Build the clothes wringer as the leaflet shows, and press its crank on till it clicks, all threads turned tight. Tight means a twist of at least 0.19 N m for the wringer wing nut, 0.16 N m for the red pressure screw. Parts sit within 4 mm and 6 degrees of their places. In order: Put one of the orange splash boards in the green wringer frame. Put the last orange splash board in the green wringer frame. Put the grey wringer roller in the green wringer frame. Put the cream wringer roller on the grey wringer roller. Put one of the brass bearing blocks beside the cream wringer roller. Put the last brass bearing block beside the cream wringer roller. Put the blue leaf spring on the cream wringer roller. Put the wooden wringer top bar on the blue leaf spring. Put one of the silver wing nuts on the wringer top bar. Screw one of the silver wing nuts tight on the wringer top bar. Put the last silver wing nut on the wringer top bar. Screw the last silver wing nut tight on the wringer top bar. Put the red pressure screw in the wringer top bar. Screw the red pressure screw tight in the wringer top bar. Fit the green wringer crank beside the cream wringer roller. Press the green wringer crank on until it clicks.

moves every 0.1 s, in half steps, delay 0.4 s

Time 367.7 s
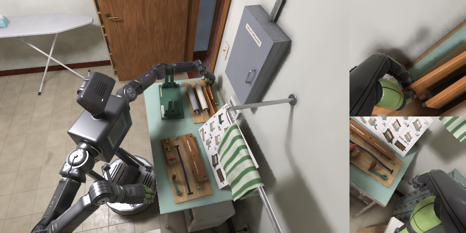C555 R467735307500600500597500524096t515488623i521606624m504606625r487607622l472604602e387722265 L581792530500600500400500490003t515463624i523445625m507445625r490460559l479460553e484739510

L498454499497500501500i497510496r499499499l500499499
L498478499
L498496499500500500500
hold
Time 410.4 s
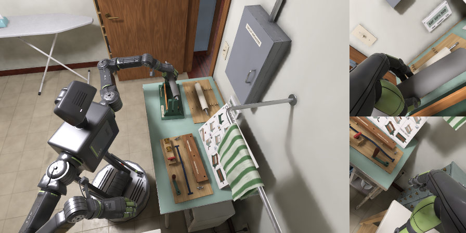C555 R450735295500600500597500525096t515488623i521606624m504606625r487607622l472604602e370722252 L506747501523597506403524492037t518478624i525425626m507426625r490457556l478458551e399730509

L497494497496504516500
L497492497494504515500
L497492497494504515500
L495492496496504514500
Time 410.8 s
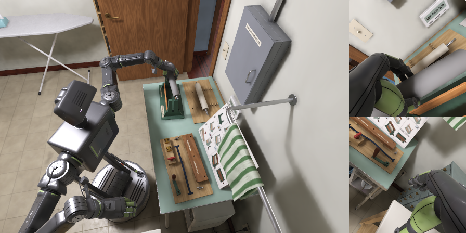C555 R450735295500600500597500525096t515488623i521606624m504606625r487607622l472604602e370722252 L506746501514599504402515490037t518477624i525425626m507426625r490457556l478458551e404726510

L495496496496504509500
hold
L493496497
hold
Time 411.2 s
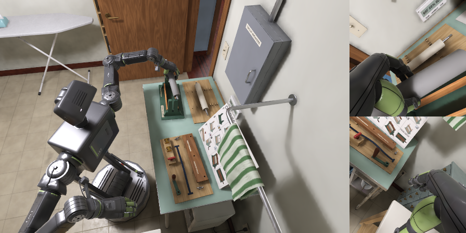C555 R450735295500600500597500525096t515488623i521606624m504606625r487607622l472604602e370722252 L506745501505600502401505489037t518477624i525425626m507426625r490457556l478458551e409724511

hold
L492494503498504504500
L492492509498502504500
L490490513497500501500
L490490513497500501500
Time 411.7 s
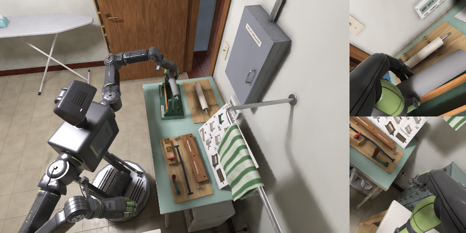C555 R450735295500600500597500525096t515488623i521606624m504606625r487607622l472604602e370722252 L506745501502600501401502488037t518477624i525425626m507426625r490457556l478458551e410723511

L491488511497500501500
L492486508499500502500
L495482507t502451475i496527491m497530487
L498480504499502502500t517456480i495521492m495533485
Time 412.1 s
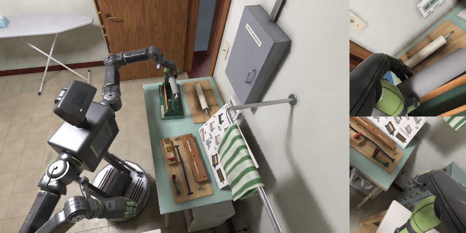C555 R450735295500600500597500525096t515488623i521606624m504606625r487607622l472604602e370722252 L506744503501600501401501486037t517477624i525425626m507426625r490457556l478458551e410723511

L499478502t526458482i496517493m495533484
L500478500t531459483m494534483
L498486499t534459483m490532485
Lt536458481m490533484
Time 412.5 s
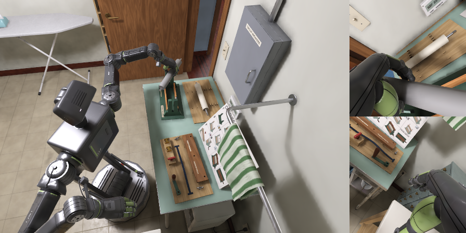C555 R450734295500600500597500525096t515488623i521606624m504606625r487607622l472604602e370722252 L504742505501600501401501485027t489471618i526435624m510423627r490457556l478458551e410722511

Lt536456479i495515494
Lt535454476i494517493m490534483
hold
L499496497497494497500t526450472i494523491m492533483
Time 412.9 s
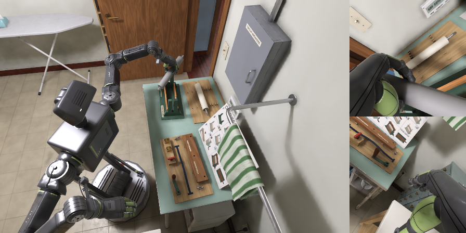C555 R450734295500600500597500525096t515488623i521606624m504606625r487607622l472604602e370722252 L504738506500600500401500486025t490471618i526437623m515425626r490457556l478458551e412722512

L500498496493490495500t516449472i495527491m495531485
L501500494492488494500
L500500496491488496500t498449473i498528490m496523488
L498500495491488496500t492452475i499531489m501518491
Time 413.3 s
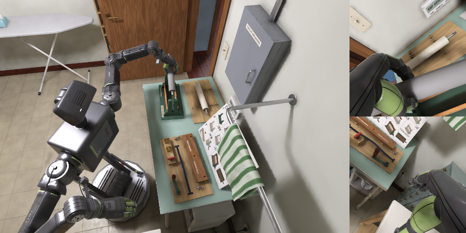C555 R450734295500600500597500525096t515488623i521606624m504606625r487607622l472604602e370722252 L504738506500600500401500485035t517477624i525428625m509427626r490457556l478458551e412722512

L498500495492490494500t488453476i499533488m503515493
L500500496492490494500
L500500496491488496500t488454475i498530489m502518490
L501498494491488496500i497528490m500522488
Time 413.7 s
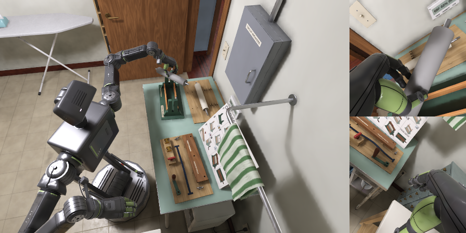C555 R450734295500600500597500525096t515488623i521606624m504606625r487607622l472604602e370722252 L505739505504600494403502476028t535474623i522426625m503436623r490457556l478458551e410722511

L499498493492488494500t497454475m499525487
L498500495492488494500
L498502495491488496500t505452474i496527490m499530485
L500512496491490496500t505478487i497516494m500514496
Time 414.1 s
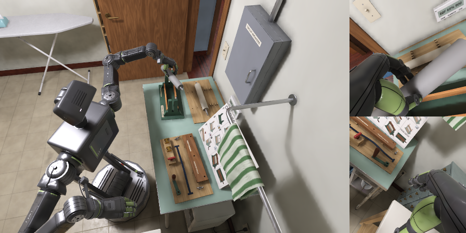C555 R450734295500600500597500525096t515488623i521606624m504606625r487607622l472604602e370722252 L505739504508599488405504468030t521474624i524428625m506429626r490457556l478458551e408723511

L502514496491490496500t505478487i496517494
L500510496493490497500t499519512i499495505m502491509r500503510l501503508
Lt500522514i500493505m502488510
Lt500519512i501498503m502492508
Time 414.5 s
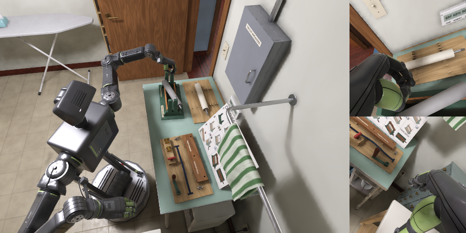C555 R449734294500600500597500525096t515488623i521606624m504606625r487607622l472604602e370722252 L505739502513597482409505460000t516446613i524445621m505448617r490457556l478458551e406724511

Lt499520510i500500501m501493504r500500502
Lt499536509i501487500m501478503
Lt499543507i500475500m501472502
Lt498544505
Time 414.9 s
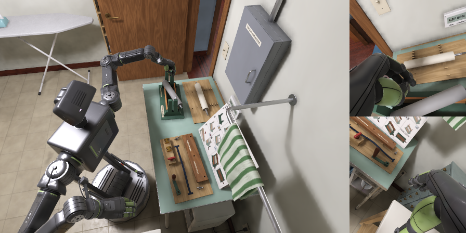C555 R449735294500600500597500525096t515488623i521606624m504606625r487607622l472604602e370722252 L505740502516596479411505455000t516441615i524443625m505451622r490460565l479461559e405724510

Lt499521500i499486500m500485500
Li499496499m500492500
hold
hold
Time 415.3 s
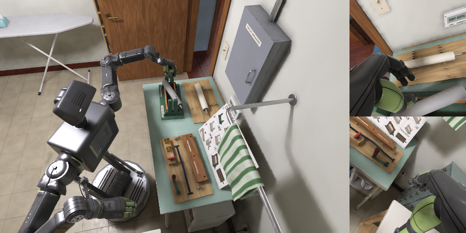C555 R449735294500600500597500525096t515488623i521606624m504606625r487607622l472604602e370722252 L505740502516596479411505455033t516475624i525426626m506428625r490460566l479461559e405724510

hold
L501518498504500502500
L503542497508500506500
L505556498511500509500
L508558497511502509500
